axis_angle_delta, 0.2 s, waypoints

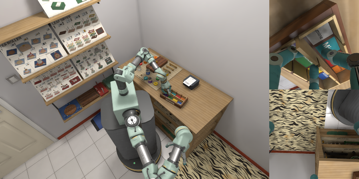R 298 -399 259, 0 0 -100, 0 100 0, 142, tips 0 -82 147, 71 41 147, -71 41 147. L 429 222 53, 24 -21 -95, 80 60 6, 31, tips 0 23 147, 22 -12 148, -19 -11 147. Base. Camera 97 -704 1306, 0 65 -76, 97 -17 -14

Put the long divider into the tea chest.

right position: 0.0 -0.1 0.0; rotation: -0.44 -0.90 -0.04 0.1
left position: -0.6 0.8 2.8; rotation: 0.68 0.73 0.04 12.6; gripper: 3.0; thumb: 0.0 0.1 0.0; index: -0.2 0.0 -0.1; middle: 0.0 0.0 -0.1
base: 0.0 0.0 0.0
